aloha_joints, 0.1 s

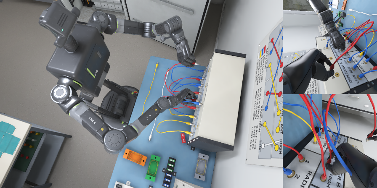R joints 83 27 -105 88 6 -21 12, 626 -4 182, 90 0 -44, -1 100 0, 1, tips 14 36 124, 16 59 125, 6 45 63, -10 43 57, -22 41 51. L joints 50 27 -20 106 59 -80 -66, 562 147 325, 76 1 -64, -1 100 0, 2, tips 13 -35 124, 16 -59 126, 6 -45 64, -10 -42 57, -21 -42 52. Torso joints 387. Base. Camera 529 -346 1150, -21 29 -93, 95 29 -12
[0.871, 0.475, -0.344, 1.846, 1.026, -1.392, -1.160, 0.02, 0.013, -0.035, 0.124, 0.016, -0.059, 0.126, 0.006, -0.045, 0.064, -0.010, -0.042, 0.057, -0.021, -0.042, 0.052, 1.451, 0.477, -1.824, 1.542, 0.100, -0.373, 0.211, 0.01, 0.014, 0.036, 0.124, 0.016, 0.059, 0.125, 0.006, 0.045, 0.063, -0.010, 0.043, 0.057, -0.022, 0.041, 0.051, 0.387, 0.000, 0.000, 0.000]

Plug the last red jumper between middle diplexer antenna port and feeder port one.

[0.871, 0.474, -0.344, 1.845, 1.026, -1.392, -1.160, 0.00, 0.014, -0.042, 0.122, 0.017, -0.053, 0.124, 0.006, -0.045, 0.064, -0.010, -0.043, 0.057, -0.021, -0.042, 0.052, 1.447, 0.463, -1.818, 1.533, 0.106, -0.410, 0.217, 0.00, 0.017, 0.067, 0.109, 0.022, 0.030, 0.110, 0.006, 0.045, 0.064, -0.010, 0.043, 0.056, -0.022, 0.041, 0.051, 0.387, 0.000, 0.000, 0.000]
